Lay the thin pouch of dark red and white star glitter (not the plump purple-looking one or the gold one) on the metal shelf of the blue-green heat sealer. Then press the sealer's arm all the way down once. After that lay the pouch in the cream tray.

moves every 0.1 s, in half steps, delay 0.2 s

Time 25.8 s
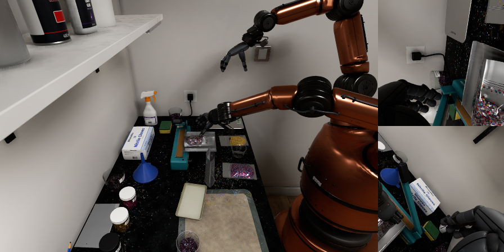C532 R550578487500600500400500505081t513490603i518589604m503590605r489590602e651519491 L512643469439579506494503400081t513511603i517411604m503411605r489410602e592572400

L489564526500498500500
L491562520
L495550511
L497538503
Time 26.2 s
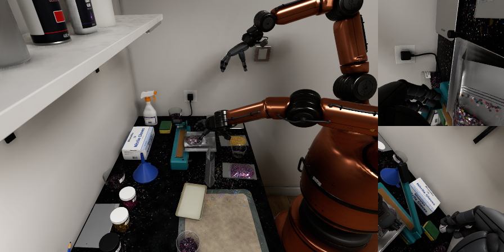C532 R550578487500600500400500505081t513490603i518589604m503590605r489590602e651520491 L510655474439579506494503400081t513511603i517411604m503411605r489410602e592585407

L498524499
L500514500
L502508501
Li501500500
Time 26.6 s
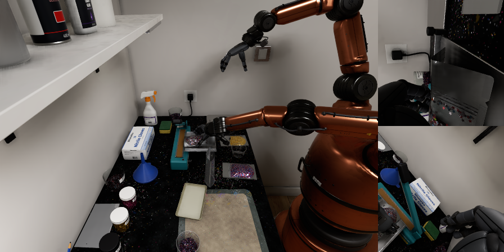C532 R550578487500600500400500505081t513490603i518589604m503590605r489590602e651520490 L509662475439579506495503400081t511511603i517411604m503411605r489410602e593595410

Lt503499501
L500506500500500500500
Lt504498501i502499500
Lt503495502i502504502m500503500r500504500
L501504498t502487502i501516502m500512500r500513500
L501502498i501515501
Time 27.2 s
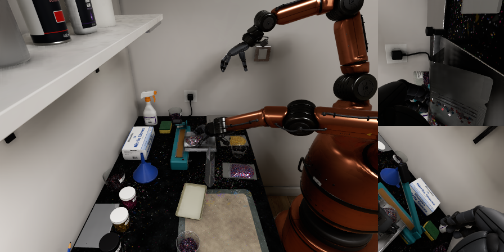C532 R551578487500600500400500505081t513490603i518589604m503590605r489590602e651520491 L509662475438579506495503400081t511512603i517410604m503411605r489410602e593596410

L501502498t502489501i501513501m500512500r500512500
Lt502489500i501511500m500511500r500505500
Lt502489500i501505500m500505500r500505500
Lt502495500i501505500m500505500r500505500
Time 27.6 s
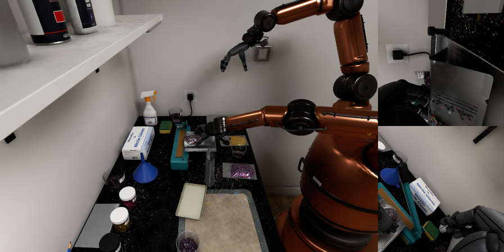C532 R550578487500600500400500505081t513490603i518589604m503590605r489590602e651520491 L509661475438579506495504400065t511500604i517422605m503424605r489425602e593595409

L502504499t502495500i501505500
Lt502499500i501501500m500501500r500503500
Lt502494500i501504500m500501499r500504500
Lt502490500i501506500m500503499
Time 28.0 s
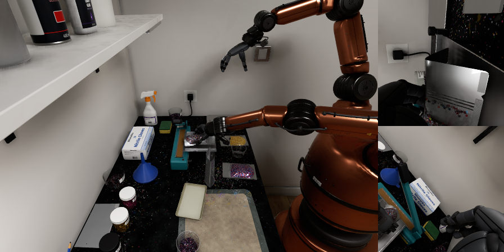C532 R550578487500600500400500505081t513490603i518589604m503590605r489590602e651520491 L509661475439579506495504400053t511494604i517426605m503430606r489430602e593595409

Lt502487499i501508500
L500502500t502488499i501508500m500504500r500503500
Li501507500m500504500r500504500
Lt501497500m500504500r500505500
